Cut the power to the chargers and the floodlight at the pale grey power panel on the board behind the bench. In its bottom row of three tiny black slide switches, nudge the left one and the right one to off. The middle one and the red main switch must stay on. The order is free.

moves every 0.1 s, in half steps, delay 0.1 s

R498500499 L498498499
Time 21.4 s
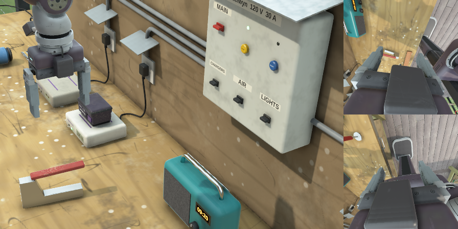C531 R383638381499600500415499447094e325546398 L448637485501600500415501448094e397545455

L503500500501500498500
L519504504502502494500
L546510512504502488500
L580518519507504478500
R498498499 L613524529511504468500
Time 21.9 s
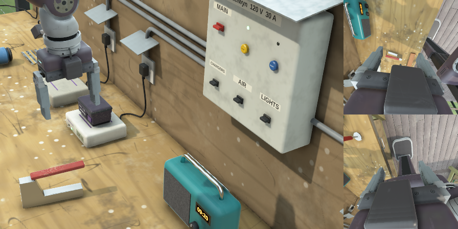C531 R383638381499600500415499447094e326546398 L459640488510599503414510449094e402546458

L640528533514504461500
L658530535516504455500
L672530537520502450500
L672530537525502446500
L668528534529500444500
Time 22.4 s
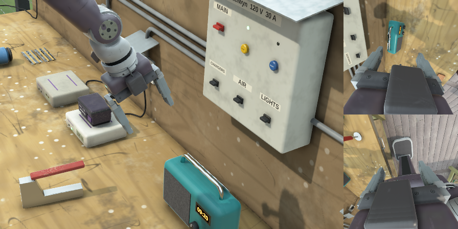C531 R383638381499600500415499447094e325546398 L507650499552583520428555458094e425554467

L655524529529496444500
L635520522529494447500
L614518517532492449500
L589516514532492454500
L564516510530492460500
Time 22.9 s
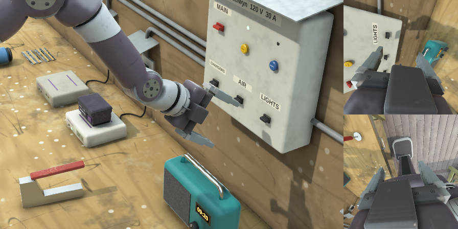C531 R383638381499600500415499447094e325546398 L539656505579545541462589475094e449574469

L542512506528492466500
L524508501523492472500
L513506499518494479500
L506504499511496486500
L500500500506498492500
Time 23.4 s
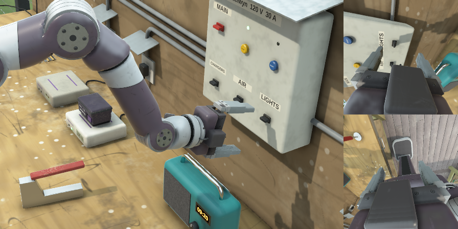C531 R383638380499600500415499447094e325546398 L545659505583522551482598488094e459588468

hold
hold
hold
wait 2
L494496498
L494494498
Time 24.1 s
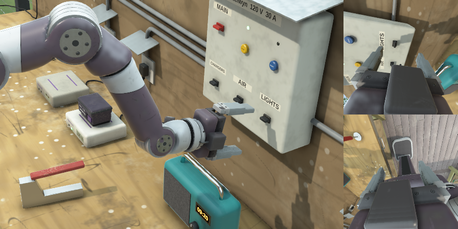C531 R383638381499600500415499447094e325546398 L544659505583521552482598489094e459589467

hold
hold
hold
L510500507
L521500515
L529502521
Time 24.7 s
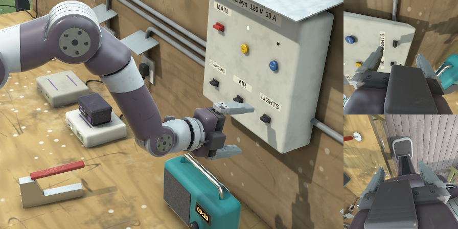C531 R383638380499600500415499447094e325546398 L546659506583521552483598489094e460590468

L533504522
L531512523
L526516519
L513524509
L503528502
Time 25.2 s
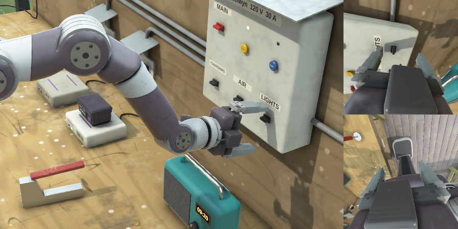C531 R383638381499600500415499447094e325546398 L555662512583521552482598489094e463598471

L498528499
L496526499
L496530499
L496534499
L496536499
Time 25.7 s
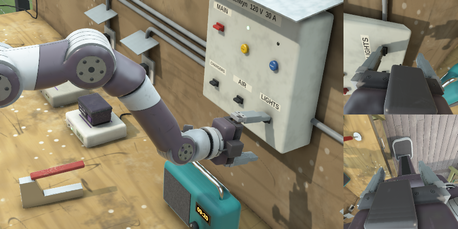C531 R382638380499600500415499447094e325546398 L556670512583519552484598490094e465605472

L496524499498498503500
hold
L496518499496500505500
hold
hold
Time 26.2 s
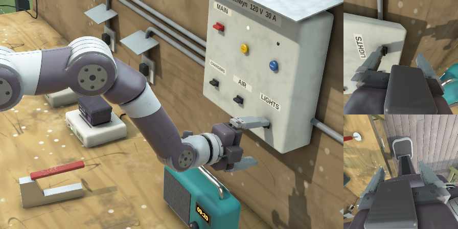C531 R382638380499600500415499447094e326546398 L556671512583518552485598490094e466607471

L490498500
L482476501
L465454511
L449442522
L436454540
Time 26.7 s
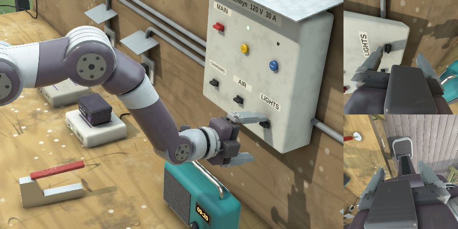C531 R383638381499600500415499447094e325546398 L551665514583521552483598489094e461596473

L435472554
L441484566
L448492574
L454496576
L459498576
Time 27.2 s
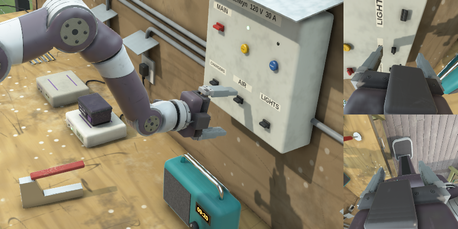C531 R383638381499600500415499447094e325546398 L536660531583521552482598489094e453590485

L463498577
L469500576
L480506567
L490514554
L495520534
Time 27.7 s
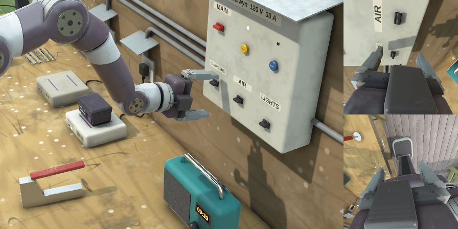C531 R383638381499600500415499447094e325546398 L528662552583521552483598489094e448594497

L499526514
L499528504
L498528499
L497526498
L496534495
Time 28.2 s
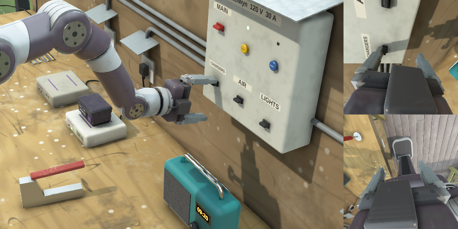C531 R383638381499600500415499447094e325546398 L529667555583519552484598490094e449601500

L495542494
L495542494
L495520496
hold
hold
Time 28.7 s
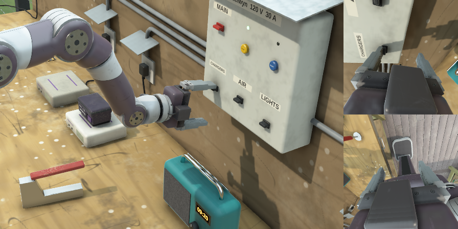C531 R383638381499600500415499447094e326546398 L529671555583517552485598491094e450604500

hold
L492506494
L487490491
L473472480
L457456471
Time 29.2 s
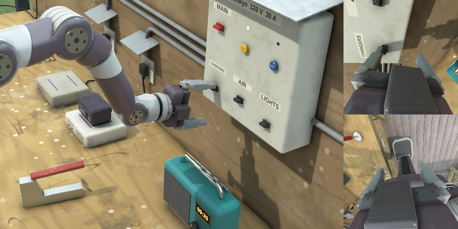C531 R383638381499600500415499447094e325546398 L527669553583520552483598489094e448599499

L446462465
L441476462
L441486462
L443492463
L444494464
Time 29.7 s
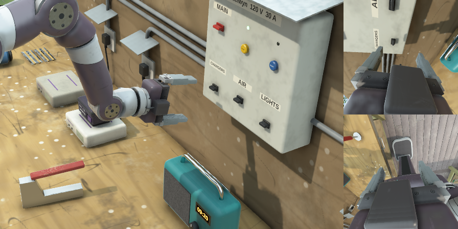C531 R383638381499600500415499447094e325546398 L511663544583521552482598489094e442588496

L447494464
L459494472
R497500498 L474494481
L487496491
hold
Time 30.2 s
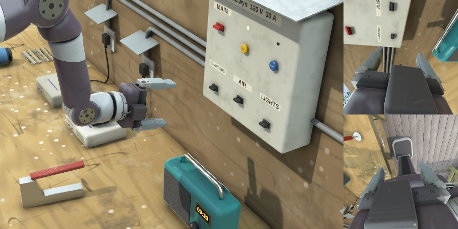C531 R383638381499600500415499447094e325546398 L502662538583521552482598489094e439584495

hold
hold
hold
L497498498
hold
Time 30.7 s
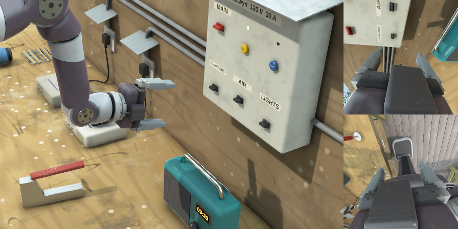C531 R383638381499600500415499447094e325546398 L502662538583521552483598489094e439584495

hold
hold
hold
hold
hold
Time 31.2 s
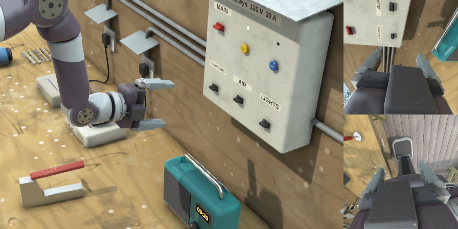C531 R383638381499600500415499447094e325546398 L502662538583521552482598489094e439584495

hold
hold
hold
hold
hold
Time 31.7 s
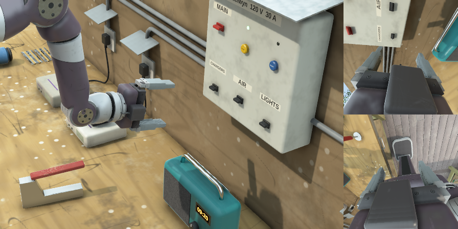C531 R383638381499600500415499447094e325546398 L502662538583521552483598489094e439584495

done
